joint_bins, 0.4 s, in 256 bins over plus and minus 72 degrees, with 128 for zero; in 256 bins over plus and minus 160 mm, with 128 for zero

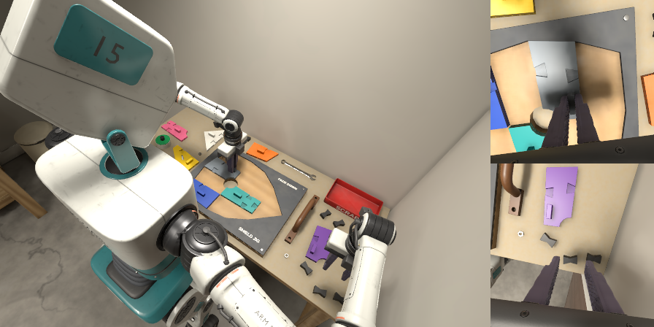R joints 75 107 -71 114 -84 93 4, 280 -519 136, 0 0 -100, 8 -100 0, 44. L joints 96 7 -109 83 99 -73 -17, 460 -8 41, 0 0 -100, 100 0 0, 11. Torso joints 390. Base. Camera -87 -414 882, 55 34 -76, 58 -81 5

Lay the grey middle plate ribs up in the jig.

128 128 128 128 128 128 128 88 129 128 128 128 128 128 128 48 128 128 128 128
